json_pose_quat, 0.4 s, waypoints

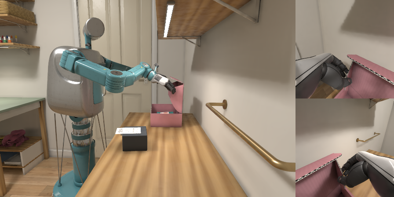R 634 -119 224, 62 33 -72, 47 -88 1, 12, tips 15 33 125, 21 60 126, 4 60 125. L 630 105 224, 63 -30 -71, -43 -90 0, 12, tips 15 -33 124, 21 -60 125, 4 -60 125. Base. Camera 551 -1184 378, -6 98 -19, 100 6 0
{"right": {"position": [0.634, -0.119, 0.224], "rotation": [0.089, -0.898, -0.227, -0.366], "gripper": 0.012, "thumb": [0.015, 0.033, 0.125], "index": [0.021, 0.060, 0.126], "middle": [0.004, 0.060, 0.125]}, "left": {"position": [0.630, 0.105, 0.224], "rotation": [0.083, 0.902, -0.205, 0.370], "gripper": 0.012, "thumb": [0.015, -0.033, 0.124], "index": [0.021, -0.060, 0.125], "middle": [0.004, -0.060, 0.125]}, "base": [0.000, 0.000, 0.000]}

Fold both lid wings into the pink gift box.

{"right": {"position": [0.620, -0.119, 0.216], "rotation": [0.080, -0.880, -0.235, -0.405], "gripper": 0.010, "thumb": [0.015, 0.033, 0.124], "index": [0.021, 0.057, 0.125]}, "left": {"position": [0.615, 0.105, 0.218], "rotation": [0.075, 0.885, -0.208, 0.409], "gripper": 0.010, "thumb": [0.016, -0.033, 0.125], "index": [0.021, -0.057, 0.124], "middle": [0.004, -0.059, 0.125]}}
